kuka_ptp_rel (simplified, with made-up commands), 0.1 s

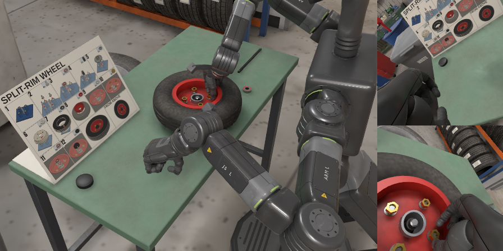R joints 121 6 -117 109 -90 92 -30, 417 -46 84, 0 1 -100, 59 -81 -1, 13, tips 9 25 124, 15 62 125, 6 44 74, -10 40 66, -21 39 60. L joints 101 100 -79 126 82 -71 28, 371 421 170, 1 0 -100, -100 0 -1, 9, tips 18 -30 106, 18 -65 108, 6 -43 74, -10 -40 66, -21 -39 59. Torso joints 249. Base. Camera 42 1039 940, 29 -69 -66, -92 -39 0

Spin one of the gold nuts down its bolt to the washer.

R: PTP_REL {A1 -0.11, A2 -1.18, A3 0.58, A4 -0.30, A5 0.59, A6 0.42, A7 0.81}
R: GRIP(6.5)
R: SET_thumb({thumb_x 1.4, thumb_y 1.5, thumb_z 0.3})
L: PTP_REL {A1 0.02, A2 0.06, A3 0.03, A4 0.07, A5 0.02, A6 -0.02, A7 0.01}
L: GRIP(9.6)
